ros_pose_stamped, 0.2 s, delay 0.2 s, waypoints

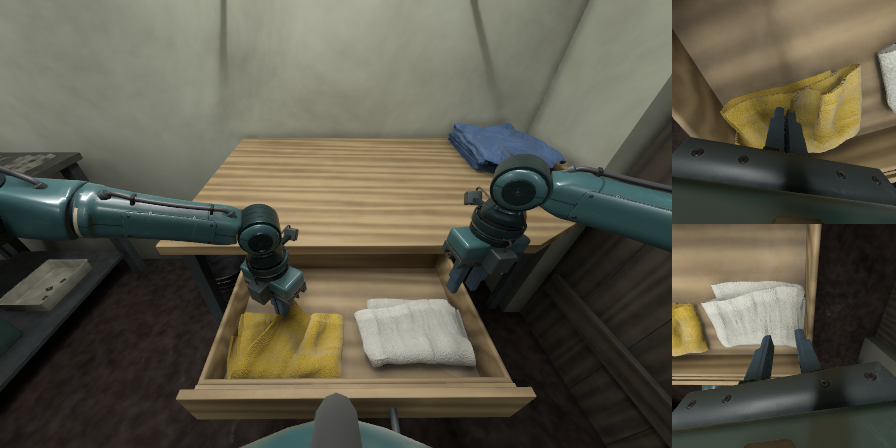R 412 -230 813, 0 5 -100, 19 -98 -5, 29. L 413 109 730, -1 -4 -100, -52 -85 4, 3. Base. Head 0 38. Camera 116 0 1182, 79 0 -62, 0 -100 0
right_pose: {position: {x: 0.4117, y: -0.2305, z: 0.8127}, orientation: {x: -0.995, y: -0.096, z: -0.003, w: 0.024}}
right_gripper: {position: 0.0290}
left_pose: {position: {x: 0.4131, y: 0.1094, z: 0.7302}, orientation: {x: 0.962, y: -0.272, z: 0.001, w: 0.020}}
left_gripper: {position: 0.0028}
base: {forward: 0.0000, left: 0.0000, turn_left: 0.000}
head: {pan: 0.002, tilt: 0.663}

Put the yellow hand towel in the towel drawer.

right_pose: {position: {x: 0.4119, y: -0.2308, z: 0.8125}, orientation: {x: -0.995, y: -0.096, z: -0.003, w: 0.024}}
left_pose: {position: {x: 0.4161, y: 0.1197, z: 0.7332}, orientation: {x: 0.972, y: -0.234, z: 0.000, w: 0.029}}
left_gripper: {position: 0.0000}
base: {forward: -0.0002, left: 0.0000, turn_left: 0.000}
